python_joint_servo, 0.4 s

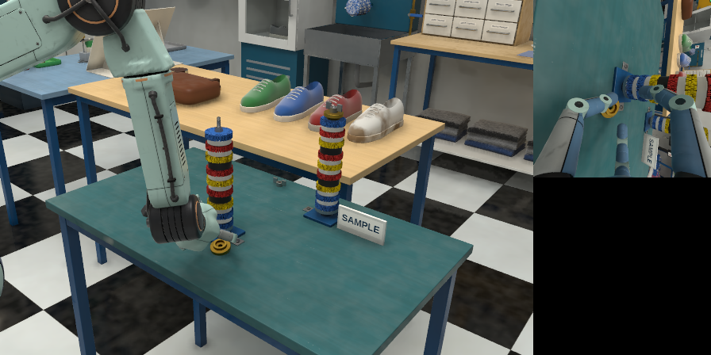R joints 50 53 113 90 62 -126, 409 -219 60, 68 48 -55, 72 -33 61, 53, tips 0 -16 147, 31 18 147, -45 26 147. Torso joints 279. Base. Camera -248 -930 612, 70 58 -41, 65 -76 2
arm.servo_j([0.877, 0.919, 1.979, 1.568, 1.083, -2.199])
arm.gripper.move(0.053)
arm.move_thumb(0.000, -0.016, 0.147)
arm.move_index(0.031, 0.018, 0.147)
arm.move_middle(-0.045, 0.026, 0.147)
torso.move(0.279)
base.move(0.000, 0.000, 0.000)

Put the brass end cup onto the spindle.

arm.servo_j([0.845, 0.965, 1.981, 1.690, 1.071, -2.264])
arm.move_middle(-0.046, 0.027, 0.147)
